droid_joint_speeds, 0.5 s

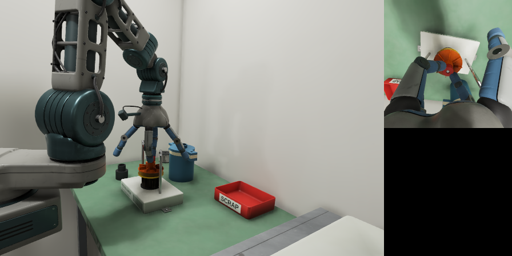R joints 41 -57 -1 131 0 50 -24, 448 -37 135, 0 0 -100, 77 63 0, 18, tips 0 -19 156, 107 0 150, 0 18 157, -107 0 151. Torso joints 579. Base. Camera -60 -621 375, 75 63 -19, 65 -76 5

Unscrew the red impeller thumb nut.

[-0.06, 0.08, -0.03, 0.03, 0.00, -0.01, 0.31, 0.78, 0.000, -0.034, 0.007, 0.019, 0.000, -0.014, 0.000, 0.046, 0.013, -0.024, 0.000, -0.017, 0.000, 0.000, 0.000, 0.000]
